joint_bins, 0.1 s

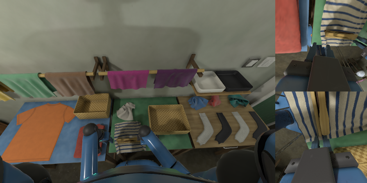R joints -34 -12 102 0 -90 -58, 312 -57 808, 0 0 -100, 100 3 0, 17. L joints 7 -19 120 15 -105 -3, 304 187 882, -5 -26 -97, 1 -97 26, 33. Torso joints 765. Base. Head -3 52. Camera 106 -4 1684, 62 -3 -78, -5 -100 0

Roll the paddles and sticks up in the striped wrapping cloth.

131 126 131 127 126 125 54 128 128 128 128 128 128 88 128 128 128 128 128 128
